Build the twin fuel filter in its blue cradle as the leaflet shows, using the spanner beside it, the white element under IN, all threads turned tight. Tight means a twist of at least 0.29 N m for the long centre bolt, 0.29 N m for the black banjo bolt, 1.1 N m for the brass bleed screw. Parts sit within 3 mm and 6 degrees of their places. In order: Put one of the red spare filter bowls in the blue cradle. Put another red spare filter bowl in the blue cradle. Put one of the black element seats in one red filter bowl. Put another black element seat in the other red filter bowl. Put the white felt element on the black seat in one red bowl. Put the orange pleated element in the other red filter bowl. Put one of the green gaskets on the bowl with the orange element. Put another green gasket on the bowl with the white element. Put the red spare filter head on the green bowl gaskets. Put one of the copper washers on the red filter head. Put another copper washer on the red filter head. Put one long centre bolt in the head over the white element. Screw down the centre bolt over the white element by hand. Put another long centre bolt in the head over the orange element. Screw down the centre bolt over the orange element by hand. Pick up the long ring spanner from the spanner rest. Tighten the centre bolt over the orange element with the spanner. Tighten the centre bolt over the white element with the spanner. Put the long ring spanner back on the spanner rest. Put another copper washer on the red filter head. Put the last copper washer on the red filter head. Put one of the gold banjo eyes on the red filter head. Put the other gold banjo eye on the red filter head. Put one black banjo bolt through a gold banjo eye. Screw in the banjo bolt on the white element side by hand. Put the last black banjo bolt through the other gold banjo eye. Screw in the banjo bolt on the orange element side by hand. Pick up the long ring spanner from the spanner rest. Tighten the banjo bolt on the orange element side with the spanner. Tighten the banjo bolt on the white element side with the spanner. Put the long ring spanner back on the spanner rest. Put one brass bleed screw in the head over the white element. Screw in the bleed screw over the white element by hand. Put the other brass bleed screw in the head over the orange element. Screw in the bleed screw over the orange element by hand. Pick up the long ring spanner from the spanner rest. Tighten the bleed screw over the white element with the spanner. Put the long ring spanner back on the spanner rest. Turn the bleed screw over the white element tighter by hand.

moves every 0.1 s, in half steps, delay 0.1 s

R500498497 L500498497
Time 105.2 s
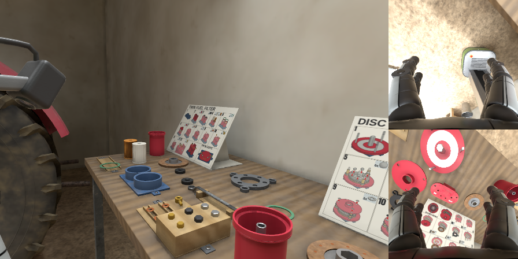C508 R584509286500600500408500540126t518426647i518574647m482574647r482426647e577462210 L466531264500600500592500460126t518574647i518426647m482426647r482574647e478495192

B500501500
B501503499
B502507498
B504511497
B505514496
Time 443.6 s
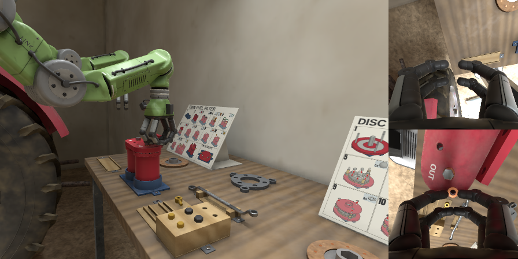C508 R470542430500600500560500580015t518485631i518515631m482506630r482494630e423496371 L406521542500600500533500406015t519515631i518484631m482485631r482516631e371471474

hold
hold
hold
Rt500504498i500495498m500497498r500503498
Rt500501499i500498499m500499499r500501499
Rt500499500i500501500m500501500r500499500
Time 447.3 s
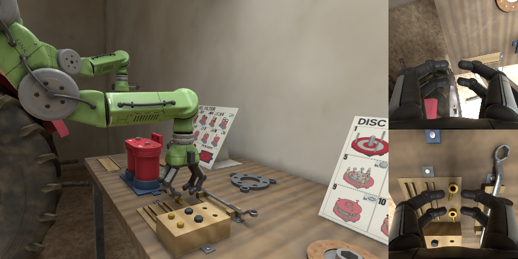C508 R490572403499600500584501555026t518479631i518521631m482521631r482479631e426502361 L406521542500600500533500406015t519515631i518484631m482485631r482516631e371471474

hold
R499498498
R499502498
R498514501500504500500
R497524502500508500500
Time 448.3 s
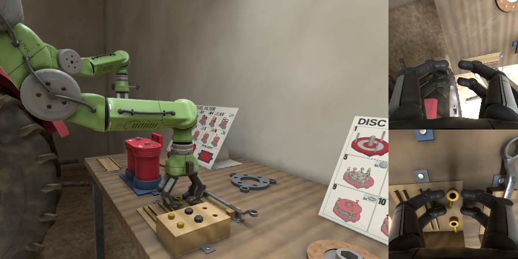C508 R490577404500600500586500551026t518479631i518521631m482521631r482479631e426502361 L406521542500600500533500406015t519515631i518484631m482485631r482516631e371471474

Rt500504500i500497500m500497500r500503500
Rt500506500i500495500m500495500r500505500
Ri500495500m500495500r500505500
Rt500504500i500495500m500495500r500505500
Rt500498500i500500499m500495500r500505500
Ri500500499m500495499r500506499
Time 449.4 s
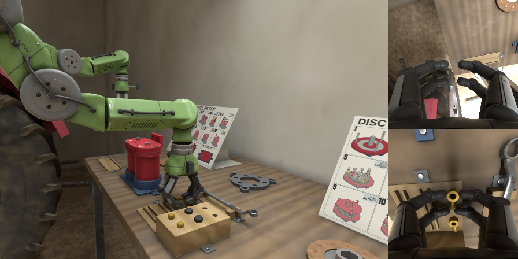C508 R490577404500600500586500551020t518481631i518518631m482508631r482485631e426502361 L406521542500600500533500406015t519515631i518484631m482485631r482516631e371471474

Rt500505498i500496498m500497498r500505498
Rt500504499i500498500m500498500r500502500
Rt500501499i500500501m500497500r500505500
Rt500502499i500498499m500497498r500502499
Rt500504498i500494497m500494496r500505497
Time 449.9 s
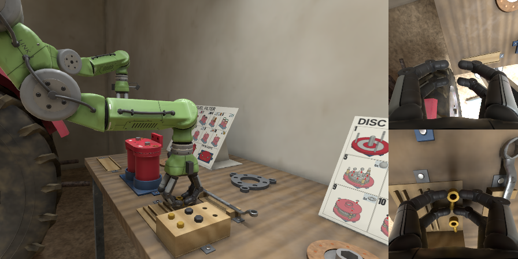C508 R490577404500600500586500551018t518484631i518517631m482507632r482487631e426502361 L406521542500600500533500406015t519515631i518484631m482485631r482516631e371471474

hold
hold
R500494497
R500486497
R499478498
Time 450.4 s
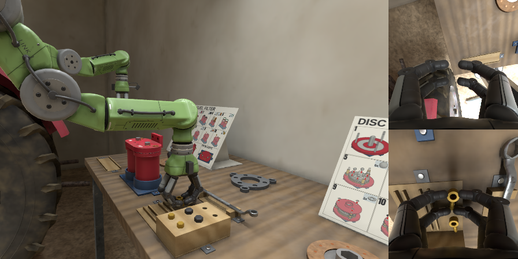C508 R490577404500600500586500551016t518484630i518516630m482507631r482487631e426502361 L406521542500600500533500406015t519515631i518484631m482485631r482516631e371471474

R497468500
R495440504500496500500
R490414510499492498500
R481406524499486498500
R469410538499480498500
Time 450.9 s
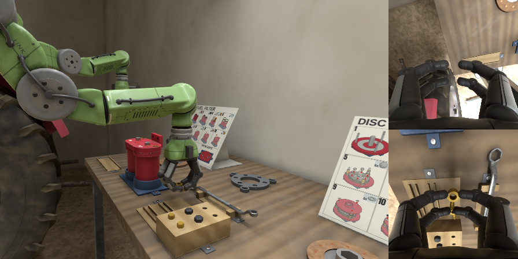C508 R488562405501600500584499554016t518484630i518516630m482507631r482487631e424501361 L406521542500600499533500406015t519515631i518484631m482485631r482516631e371471474

R461420551498472497500
R454432559495468496500
R451444564495466496500
R450450567496464498500
R450456567496464498500
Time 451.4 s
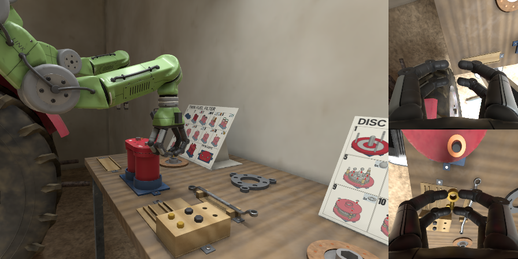C508 R478544420505600498567498575016t518484630i518516630m482507631r482487631e422498368 L406521542500600499533500406015t519515631i518484631m482485631r482516631e371471474

R454460562496466498500
R470474537497478500500
hold
hold
hold
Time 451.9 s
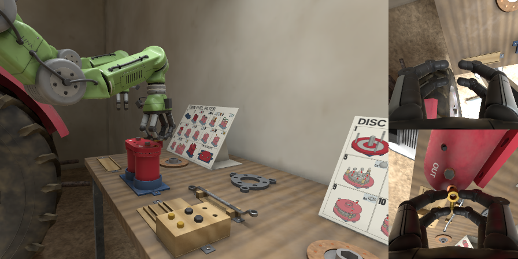C508 R470537431507600496551500586016t518484630i518516630m482507631r482487631e422495373 L405521542500600499533500406015t519515631i518484631m482485631r482516631e371471474

hold
R499510496500496500500t500503499i500496498m500493495
R499520496500494500500
R499520496
R499512496
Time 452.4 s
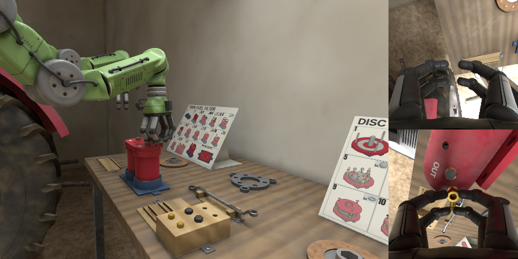C508 R470540431507600496548500587016t518484631i518516630m482507631r482487630e421496372 L406521542500600499533500406015t519515631i518484631m482485631r482516631e371471474

R499506496
hold
hold
Rt500501500i500498500m500497498r500503499
Rt500500501i500499500m500499500r500501500
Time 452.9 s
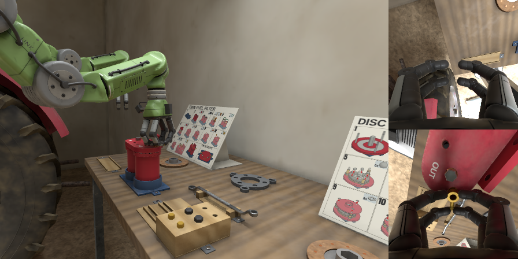C508 R470541431507600496548500587016t518484630i518516630m482507631r482487630e421497372 L406521542500600500533500406015t519515631i518484631m482485631r482516631e371471474

Rt500499500i500501500m500501500r500499500
Rt500498500i500502500m500502500r500498500
Rt500497500i500503500m500503500r500497500
Rt500497500i500503500m500504500r500496500
Rt500497500i500505500m500509500r500495500
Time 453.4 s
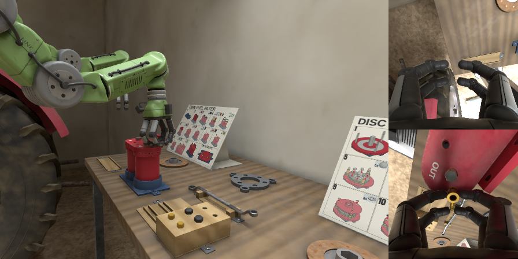C508 R470542430507600496548500587022t518481631i518519630m482509631r482484631e421497372 L406521542500600499533500406015t519515631i518484631m482485631r482516631e371471474

Rt500499500i500503501m500511500
Ri500500501r500497500
hold
Ri500498500
hold
R500496497
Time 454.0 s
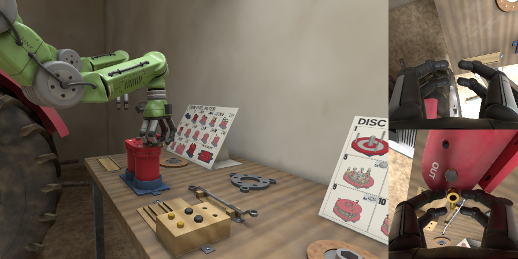C508 R470541430507600496548500587024t518480631i518520631m482520631r482480631e421497372 L406521542500600499533500406015t519515631i518484631m482485631r482516631e371471474

R500488497
R499476498
R498464497
R498468497
hold
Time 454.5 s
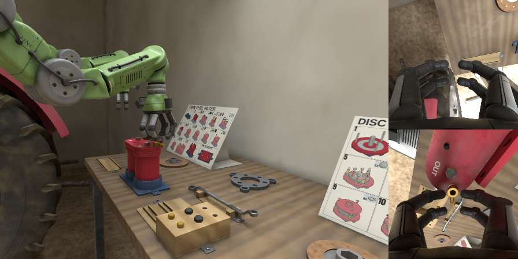C508 R470535431507600497548500587024t518480631i518520631m482520631r482480631e422495373 L406521542500600499533500406015t519515631i518484631m482485631r482516631e371471474

R500496497
R500498497500498500500
hold
hold
R501500494505512506500t500499500i500501500m500501500r500498500
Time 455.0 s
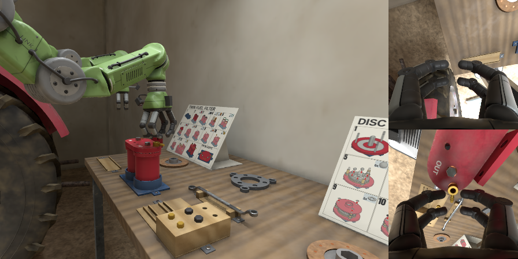C508 R470535431507600496548500588024t518480631i518520631m482520631r482480631e422495373 L406521542500600499533500406015t519515631i518484631m482485631r482516631e371471474

R504502492508524514500
R504502492507518512500
Rt500499500i500501500
hold
hold
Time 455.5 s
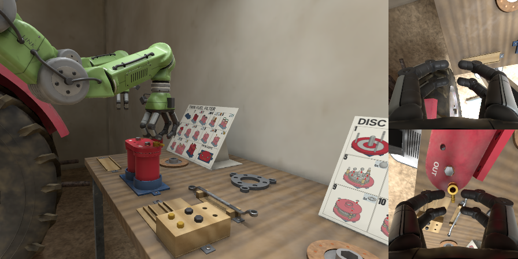C508 R471536430500600500557500582027t518479631i518521631m482521631r482478631e424495372 L406521542500600500533500406015t519515631i518484631m482485631r482516631e371471474

hold
hold
R499512498500504500500
R496526498500506500500
R496528498
R499518498502502499500
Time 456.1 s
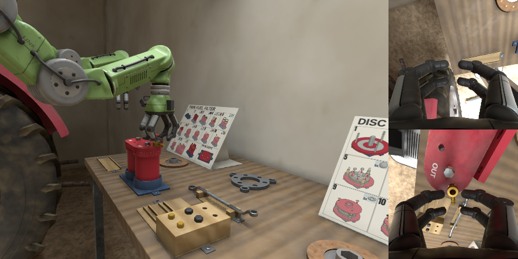C508 R470539430499600500559501581027t518479631i518522631m482521631r482478631e423496372 L406521542500600500533500406015t519515631i518484631m482485631r482516631e371471474

R500508497
hold
hold
Rt500503500i500497500m500497500r500503500
Rt500506500i500495500m500494500r500505500
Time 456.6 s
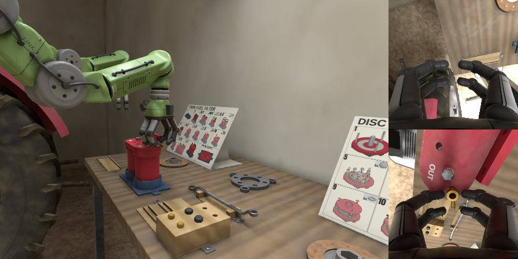C508 R470541430500600500560500580026t518479631i518521631m482521631r482479631e423497371 L406521542500600500533500406015t519515631i518484631m482485631r482516631e371471474

Ri500495500r500505500
Ri500495500m500494500r500505500
Rt500498500i500499500m500494500r500505500
Rm500494500r500505500
Rm500494500r500505500
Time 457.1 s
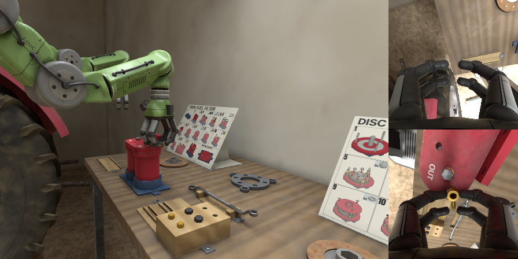C508 R470541430500600500560500580019t518482631i518517631m482512631r482486631e423497371 L406521542500600499533500406015t519515631i518484631m482485631r482516631e371471474

Rm500494500r500505500
Rm500494500r500505500
Rr500505500
Rt500503499i500497499m500497498r500503498
Rt500505498i500494497m500494495r500506496
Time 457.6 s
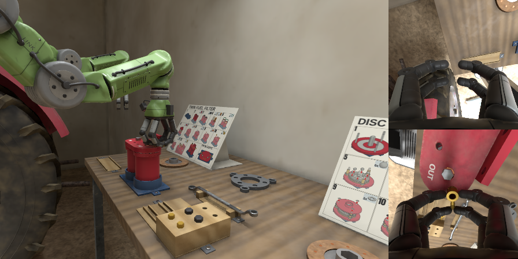C508 R470541430500600500560500580019t518481631i518517631m482508633r482490632e423497371 L406521542500600499533500406015t519515631i518484631m482485631r482516631e371471474

Rt500505498
hold
Rt500503499i500496498m500495496r500505497
Rt500502499i500497499m500496497r500504497
Rm500495497
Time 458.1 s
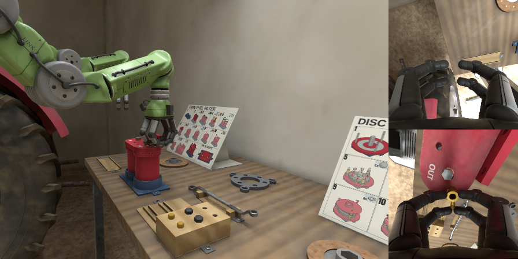C508 R470541430500600500560500580016t518483630i518516630m482508631r482490631e423497371 L406521542500600499533500406015t519515631i518484631m482485631r482516631e371471474

hold
R498492497
R498486497
R500478497
R500476497499498498500
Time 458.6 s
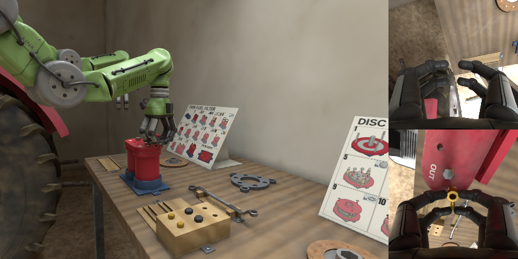C508 R470539430500600500560500580017t518483630i518516630m482508631r482489631e423496372 L406521542500600499533500406015t519515631i518484631m482485631r482516631e371471474

R498484501494488492500
R496496505490480487500
R498500504493484490500
R499500498
hold
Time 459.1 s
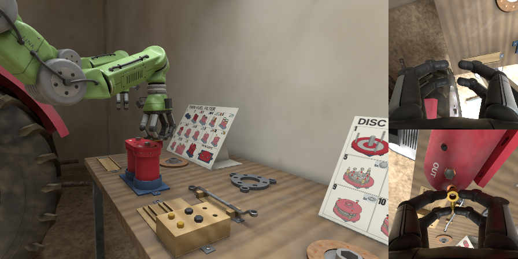C508 R470537431507600496551500586017t518483630i518516630m482508631r482489631e422495373 L405521542500600499533500406015t519515631i518484631m482485631r482516631e371471474

hold
R499510496
R499522496502498499500
R499520496
R499512496
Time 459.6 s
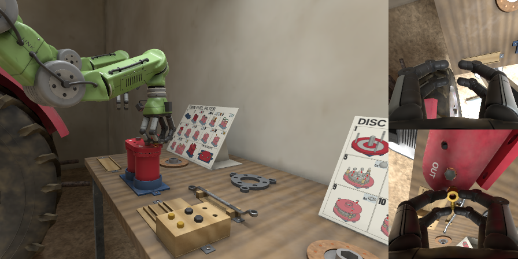C508 R470541430507600496550500587017t518483630i518516630m482508631r482489631e421497372 L406521542500600500533500406015t519515631i518484631m482485631r482516631e371471474

R500506497
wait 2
Rm500497498r500503498
Rt500501500i500499500m500499500r500501500
Rt500499500i500501500m500501500r500499500
Rt500498500m500502500r500498500
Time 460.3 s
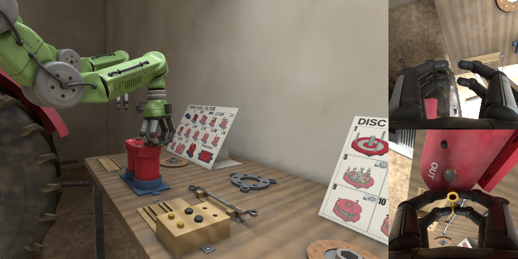C508 R470541431507600496550500587017t518483630i518516630m482508631r482489631e421497372 L406521542500600499533500406015t519515631i518484631m482485631r482516631e371471474

Rt500498500i500502500m500503500r500497500
Rt500497500i500503500m500503500r500497500
Rt500495500i500505500m500507500r500493500
Rt500497500i500504500m500510499r500493499
Rt500500501i500501500
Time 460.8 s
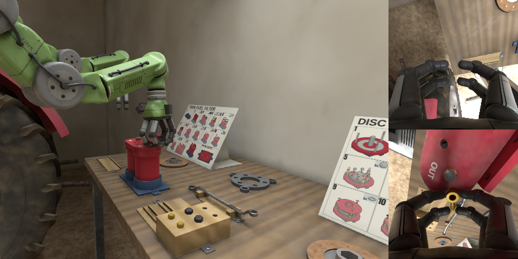C508 R470542430507600496550500587026t518478630i518520630m482513631r482484631e421497372 L406521542500600499533500406015t519515631i518484631m482485631r482516631e371471474

Ri500499500r500497500
R499496498m500502500
R499492498t500501500
R498484497
R499472496
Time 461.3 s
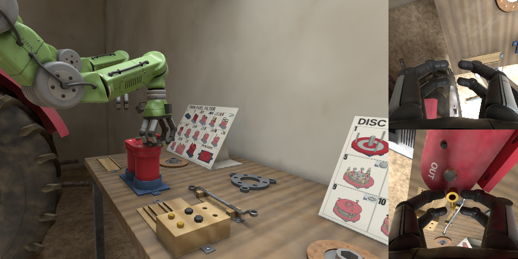C508 R470541431507600496550500587024t518479631i518520630m482520631r482480631e421497372 L406521542500600499533500406015t519515631i518484631m482485631r482516631e371471474

R500462497
R500472497
hold
hold
hold
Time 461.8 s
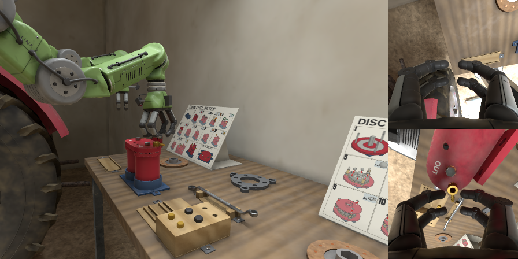C508 R470535431507600496550499587024t518480631i518520630m482520631r482480631e422495373 L406521542500600499533500406015t519515631i518484631m482485631r482516631e371471474

R501502494504504509500t500499500i500502500m500501500r500498500
R501504492508510514500
R502502493507508512500
Rm500501500
hold
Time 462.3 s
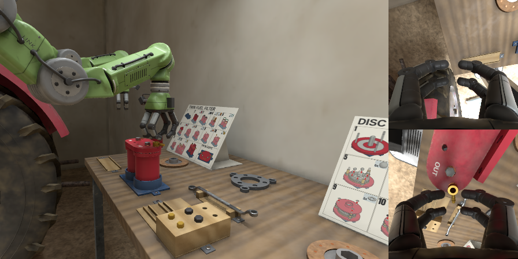C508 R471536430500600500554500584027t518479631i518522630m482521631r482478631e424495372 L406521542500600500533500406015t519515631i518484631m482485631r482516631e371471474

hold
R496512498
R496526498
R499526498
R500518497502502499500
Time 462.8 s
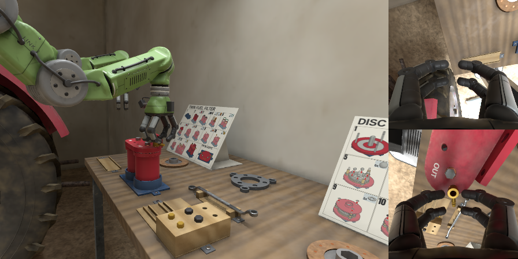C508 R470540430499600500554500584027t518479631i518522630m482521631r482478631e423496372 L405521542500600499533500406015t519515631i518484631m482485631r482516631e371471474

hold
hold
hold
R498500497t500503500i500497500m500497500r500503500
Rt500505500i500495500m500495500r500505500
Rt500505500m500495500r500505500
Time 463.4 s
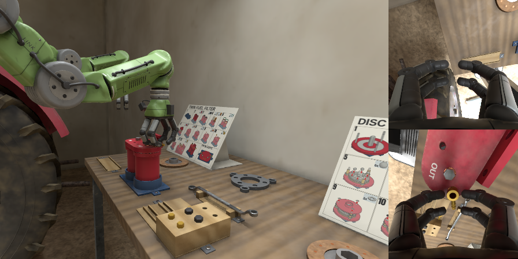C508 R470541430500600500555500584025t518480631i518521630m482520631r482479631e423497371 L406521542500600499533500406015t519515631i518484631m482485631r482516631e371471474

Ri500495500m500495500r500505500
Rt500503500i500495500m500495500r500505500
Rt500497500i500501500m500495500r500505500
Ri500501500m500495500r500505500
Rm500495500r500505500
